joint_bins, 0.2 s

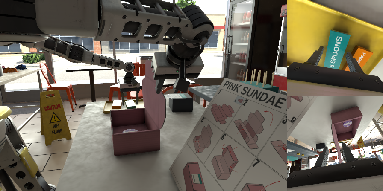R joints 86 42 -90 63 131 -73 -76, 560 -178 236, 1 69 -72, -100 2 1, 41. L joints 60 42 -70 50 74 -76 94, 534 396 27, 0 0 -100, -100 4 0, 69. Torso joints 448. Base. Camera 385 -688 357, 20 95 -25, 98 -21 -2

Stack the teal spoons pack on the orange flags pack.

128 128 128 128 128 128 128 95 127 127 128 125 128 130 127 159 128 128 128 128
